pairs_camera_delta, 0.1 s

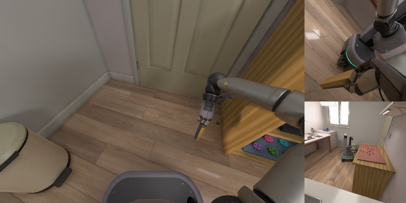R 244 101 511, 3 67 74, -41 68 -61, 17, tips 13 18 105, 12 57 105, 6 37 53, -8 35 47. Base. Head 0 48. Camera 798, 0 -67 -74

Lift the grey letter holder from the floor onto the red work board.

position x=-20 y=-20 z=-22 rotation rx=+3.0 ry=-0.5 rz=+8.5 grip=-15 thumb thumb_x=+1 thumb_y=+17 thumb_z=-4 index index_x=+3 index_y=-15 index_z=-4 middle middle_x=+0 middle_y=+0 middle_z=+0 ring ring_x=+0 ring_y=+0 ring_z=+0 | base forward=+0 left=+0 turn_left=+0.0
